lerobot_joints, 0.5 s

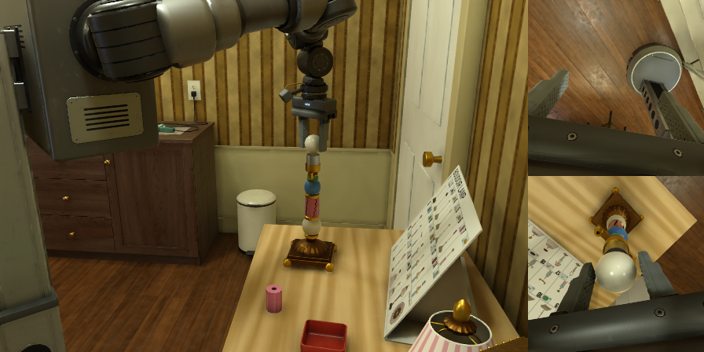R joints 102 3 -112 72 -73 17 153, 589 -69 1084, 0 0 -100, -12 99 0, 54. L joints 1 133 3 127 -63 35 136, 333 477 1273, 0 0 -100, 0 -100 0, 110. Torso joints 870. Base. Camera -174 -912 1364, 56 77 -31, 81 -59 -1
{"right_j1.pos": 101.7, "right_j2.pos": 3.0, "right_j3.pos": -111.7, "right_j4.pos": 72.4, "right_j5.pos": -73.4, "right_j6.pos": 17.3, "right_j7.pos": 152.7, "right_grip.pos": 49, "left_j1.pos": 1.2, "left_j2.pos": 132.6, "left_j3.pos": 2.5, "left_j4.pos": 127.3, "left_j5.pos": -63.4, "left_j6.pos": 34.8, "left_j7.pos": 136.3, "left_grip.pos": 100, "t1.pos": 870.1, "forward.pos": 0.0, "left.pos": 0.0, "turn_left.pos": 0.0}

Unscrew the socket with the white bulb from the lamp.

{"right_j1.pos": 102.1, "right_j2.pos": 2.8, "right_j3.pos": -112.8, "right_j4.pos": 72.4, "right_j5.pos": -72.4, "right_j6.pos": 18.1, "right_j7.pos": 146.4, "right_grip.pos": 36, "left_j1.pos": 1.2, "left_j2.pos": 132.6, "left_j3.pos": 2.5, "left_j4.pos": 127.3, "left_j5.pos": -63.4, "left_j6.pos": 34.8, "left_j7.pos": 136.2, "left_grip.pos": 100, "t1.pos": 870.2, "forward.pos": 0.0, "left.pos": 0.0, "turn_left.pos": 0.0}
